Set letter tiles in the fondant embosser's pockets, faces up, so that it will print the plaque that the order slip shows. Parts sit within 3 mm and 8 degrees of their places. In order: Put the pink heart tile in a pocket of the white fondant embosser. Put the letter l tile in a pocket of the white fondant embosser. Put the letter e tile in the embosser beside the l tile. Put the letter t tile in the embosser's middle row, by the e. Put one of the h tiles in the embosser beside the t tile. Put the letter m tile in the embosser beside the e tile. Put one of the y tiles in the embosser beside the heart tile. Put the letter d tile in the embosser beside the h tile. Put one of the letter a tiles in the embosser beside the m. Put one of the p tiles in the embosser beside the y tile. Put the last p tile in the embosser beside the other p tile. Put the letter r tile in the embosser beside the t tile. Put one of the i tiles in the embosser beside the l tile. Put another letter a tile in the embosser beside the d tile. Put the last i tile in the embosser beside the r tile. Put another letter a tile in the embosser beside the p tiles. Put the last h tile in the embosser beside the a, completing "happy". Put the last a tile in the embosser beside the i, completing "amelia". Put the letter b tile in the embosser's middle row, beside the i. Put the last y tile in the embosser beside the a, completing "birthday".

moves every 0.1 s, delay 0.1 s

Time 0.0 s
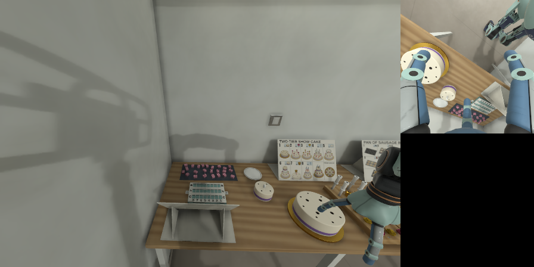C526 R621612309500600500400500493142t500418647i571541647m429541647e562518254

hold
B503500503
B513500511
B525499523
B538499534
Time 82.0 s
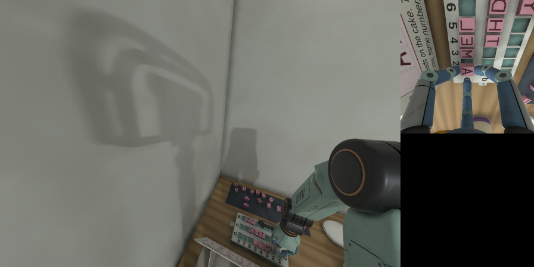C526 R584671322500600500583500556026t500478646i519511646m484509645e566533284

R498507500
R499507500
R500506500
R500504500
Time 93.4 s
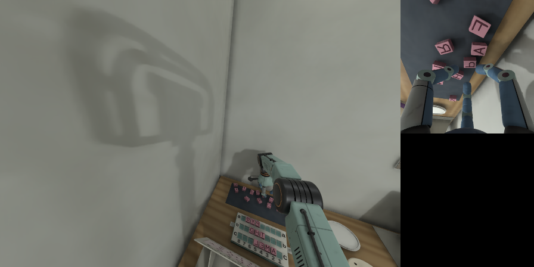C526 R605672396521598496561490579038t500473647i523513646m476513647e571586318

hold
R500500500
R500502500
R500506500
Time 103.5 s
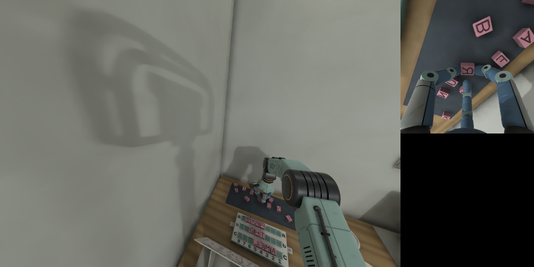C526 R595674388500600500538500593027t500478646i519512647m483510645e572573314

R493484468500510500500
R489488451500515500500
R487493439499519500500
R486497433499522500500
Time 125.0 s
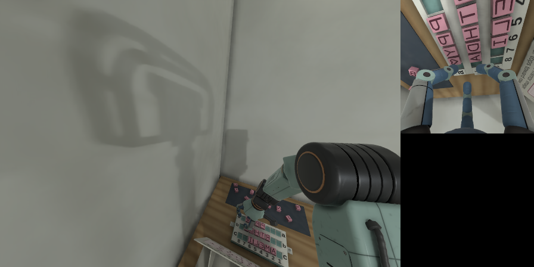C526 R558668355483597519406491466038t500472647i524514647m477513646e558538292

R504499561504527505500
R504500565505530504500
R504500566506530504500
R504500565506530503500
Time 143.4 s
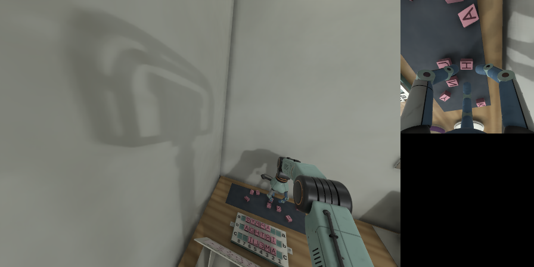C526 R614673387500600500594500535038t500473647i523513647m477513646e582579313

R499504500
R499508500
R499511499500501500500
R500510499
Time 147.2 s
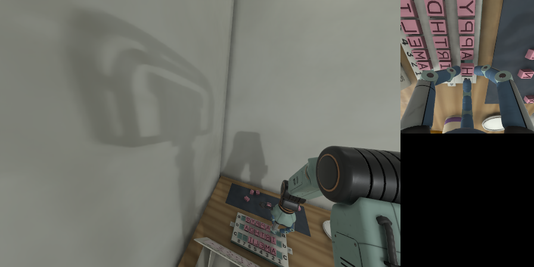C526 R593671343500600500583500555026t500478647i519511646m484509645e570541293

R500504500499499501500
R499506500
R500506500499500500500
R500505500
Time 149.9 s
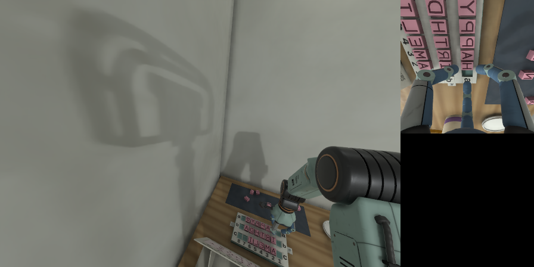C526 R593670343500600499583501556037t500473646i523514647m479512646e570542293

R502496543497492492500
R502497555496490489500
R502498561496489487500
R502500563497489486500
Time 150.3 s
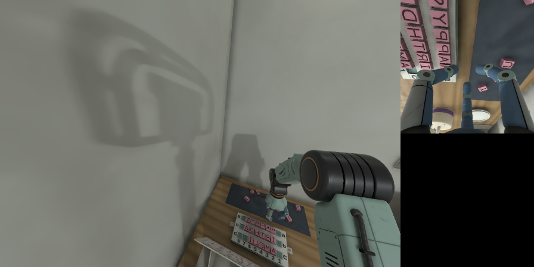C526 R595668360511599494576495565038t500473646i523514647m477513646e568549301

R502502564498489486500
R502505562499489486500
R502510559499489487500
R501512547500491489500
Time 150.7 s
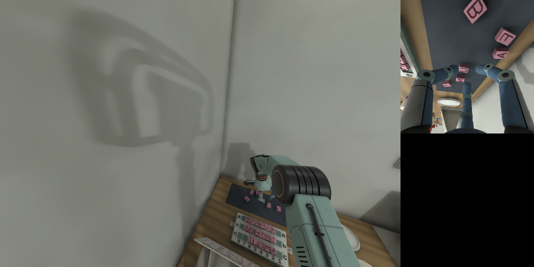C526 R597668387532595493562485577038t500473646i523513647m477513646e563571315

R501511531501494492500
R501507517501496495500
R501503508
hold
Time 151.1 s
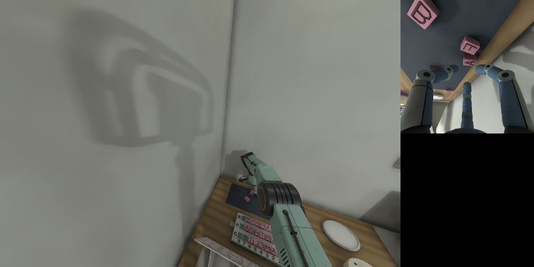C526 R598672402543590496552479582038t500473646i523513647m477513646e560593321

hold
hold
R500505500
R500509499
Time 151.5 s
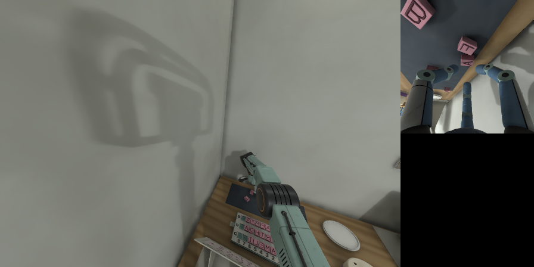C526 R598672403544590496552478583038t500473646i523513647m477513646e560594322

R500511499
R500510500
R500506501
hold
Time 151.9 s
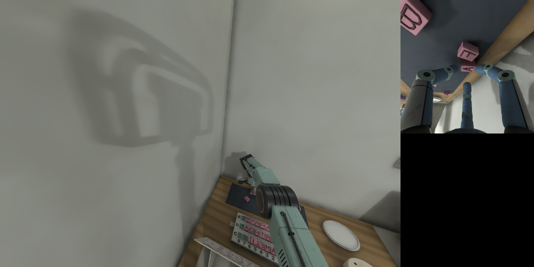C526 R598676402544590496552478583038t500473646i523513647m477513646e560596322

R500500500
hold
Rt500505500i496497500m504498500
hold
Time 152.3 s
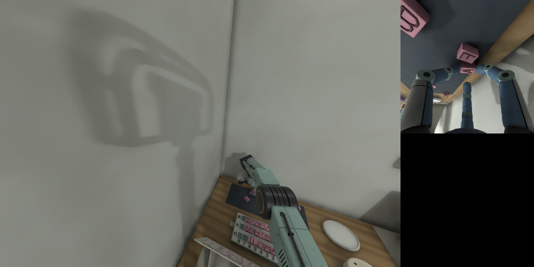C526 R598677402544590496552478583038t500473646i523513647m477513646e560596322

Rt500505500i496498500m504498500
Rt500502499i496498498m504498498
Rm503499499
Rt500503499i496496498m503498499
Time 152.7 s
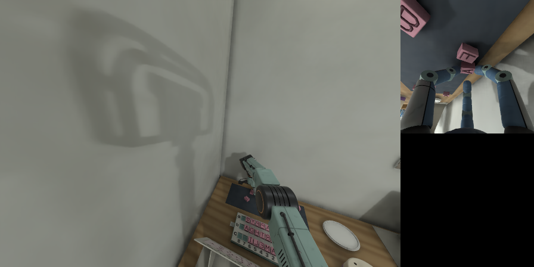C526 R598677402544590496552478583029t500477647i520512647m481511646e560596322

hold
Ri498497500
hold
R500497500
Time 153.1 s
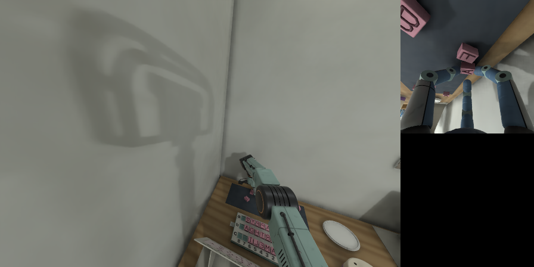C526 R598677402544590496552478583026t500478646i519512646m484509645e560596322

R500493500
R500487500
R499484500i497496498
R498482497500503500500
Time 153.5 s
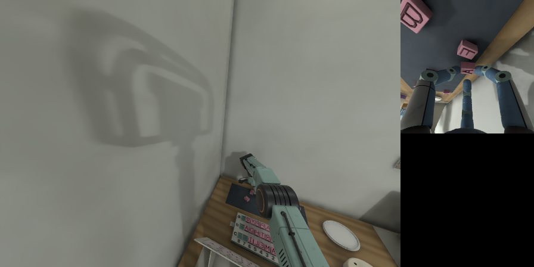C526 R598674402544590497552478583026t500478646i519512647m484509645e560594322

R497482494500507500500
R494486490500514500500
R491492485500521500500
R488496479499529500500
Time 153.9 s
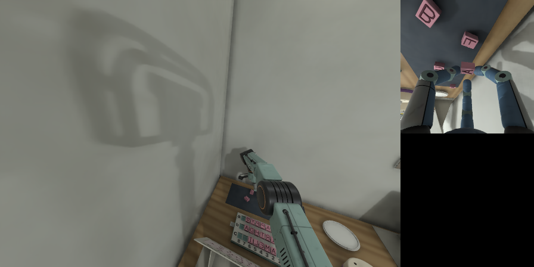C526 R596667400543590492561478576026t500478647i519512646m484509645e560590321

R485499474499537500500
R481501468500544500500
R479500464500549500500
R478499463499551500500
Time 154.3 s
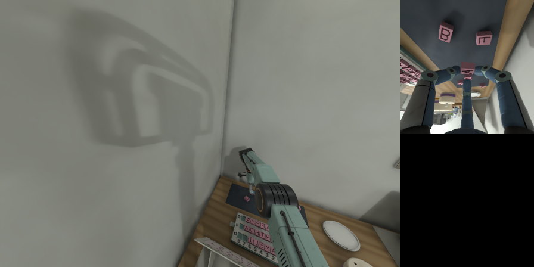C526 R589666389533590472591478536026t500478647i519512646m484509645e559593321

R477500463499553501500
R477500463500553501500
R478500463500553501500
R477500463499554501500
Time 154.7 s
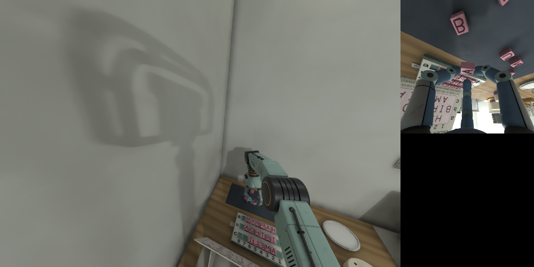C526 R578666373505590457590478464026t500478647i519512646m484509645e563582319

R477499464500553501500
R477499465500554501500
R477499465500553501500
R478499465500552501500
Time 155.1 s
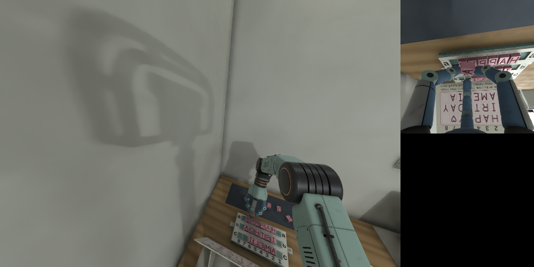C526 R567666358472590466538478410026t500478647i519512646m484509645e567561309

R479499466500551500500
R482500469500547500500i498496499
R484502473500540500500
R487506479500532500500
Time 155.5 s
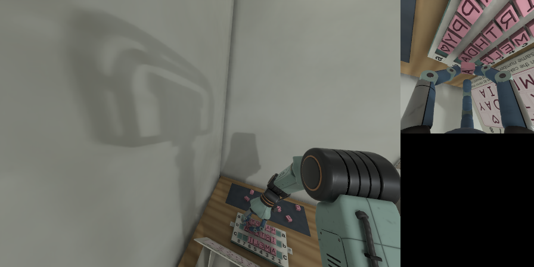C526 R557666345457590495466478408026t500478647i519512646m484509645e566543296

R490509484500525500500
R493508489500517500500
R496506493500510500500
R498504497
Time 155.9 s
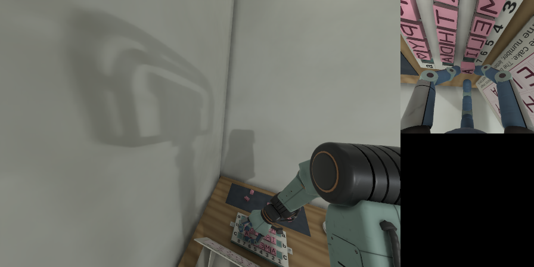C526 R553669338458590512434478428026t500478647i519511647m484509645e564537290

hold
hold
hold
R500503500500501500500
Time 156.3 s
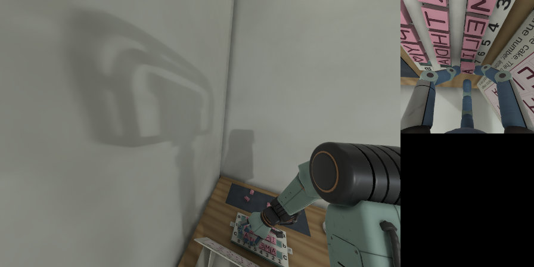C526 R552670337458590513431478430026t500478647i519511647m484509645e564537290

R500505501
R499506501501501500500
R499506501
R500506500
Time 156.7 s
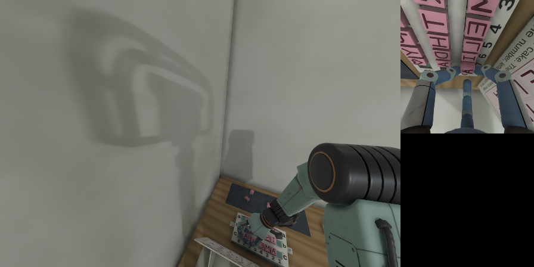C526 R552672337459590514431479431026t500478647i519511647m484509645e564538291

R500505500
R500504500
R500504500
hold
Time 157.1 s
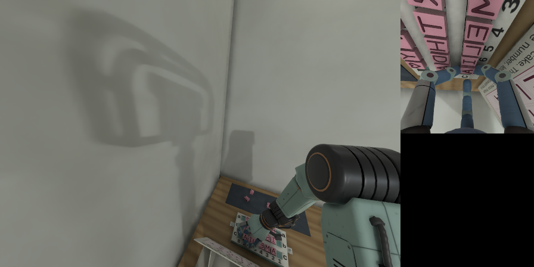C526 R552674337459590514431479431026t500478646i519511647m484509645e565540293

hold
Ri499497499
Rt500501500i499499500
Rt500499500i501501500m499501500
Rt500496500i503501500m497502500
Rt500495500i504501500m496502500
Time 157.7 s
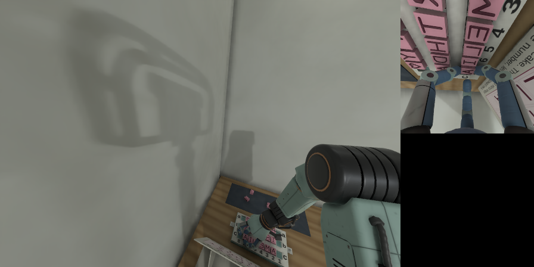C526 R552674338459590515430479431026t500478646i519513647m484509645e565540293

Ri504501500
Rt500496501m498501500
Rt500496501i504501501
Ri504501501
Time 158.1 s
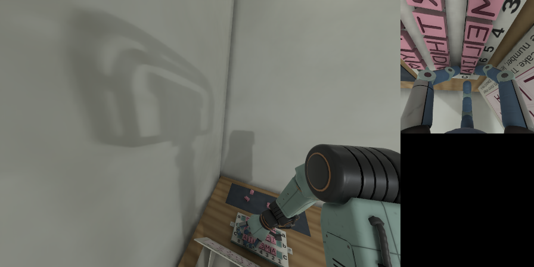C526 R552674337459590515430479431032t500476645i521513646m480511645e565540293

Rt500495501i504501501
R500500500i504501501
R500497500t500495502i505501501
R500495500i504501501
R500490500t500500501i501500501m498501501
R501487501t500502500i498500500
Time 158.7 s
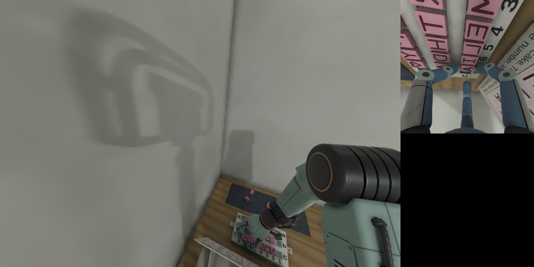C526 R552673337459590515430479431038t500471647i525514647m480511645e564539292

R503488507499497499500i498499500
R505491516499493498500m498501500
R509494532499486497500m498501500
R514497544499480495500
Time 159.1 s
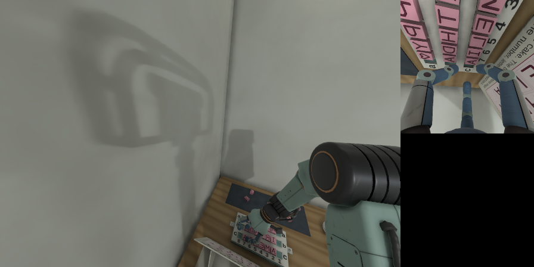C526 R553668341459591512434480428038t500473647i524514647m478512646e564538291

R518500553499477494500m499501501
R519501556500476493500
R520502557501475493500
R519503555502475493500
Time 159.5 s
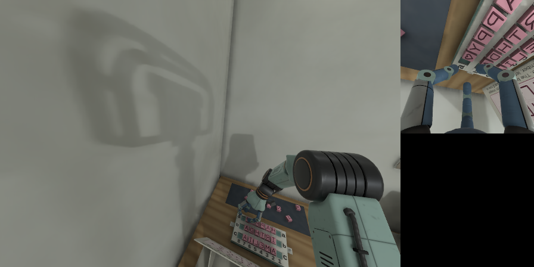C526 R561667361466594497459483410039t500473647i524514647m476514647e565550302

R518508553503476493500
R517512549503478494500
R513512536502484496500
R507509522502490498500
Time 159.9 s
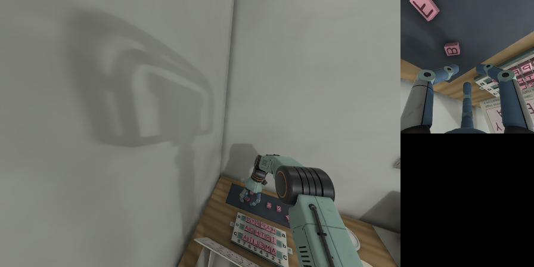C526 R570670384477597489492487401039t500473647i524514647m476514647e567572315

R503504511502495499500
hold
hold
hold
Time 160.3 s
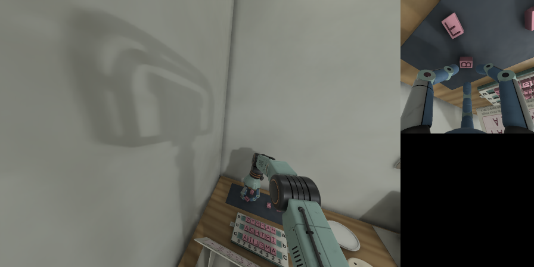C526 R572673390481597488501488401039t500473647i524514647m476514647e567581318

R500505501
R499509501
R499511501
R500510501
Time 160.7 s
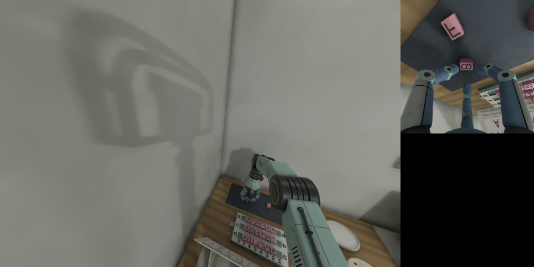C526 R572675390481597488501488401039t500473647i524514647m476514647e567582318

R500506500
hold
hold
hold
